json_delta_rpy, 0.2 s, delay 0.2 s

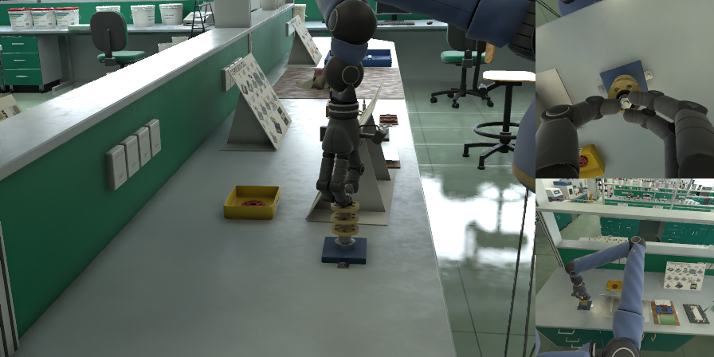R 589 -29 116, 0 1 -100, 60 80 1, 5, tips 0 -17 156, 15 14 157, -15 9 157. Camera 898 1279 590, -11 -95 -30, -99 12 -3

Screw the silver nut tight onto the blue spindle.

{"arm": {"grip": 0.28, "thumb": {"thumb_x": 0.0, "thumb_y": -3.7, "thumb_z": 1.9}, "index": {"index_x": 0.0, "index_y": 5.2, "index_z": 0.4}}}
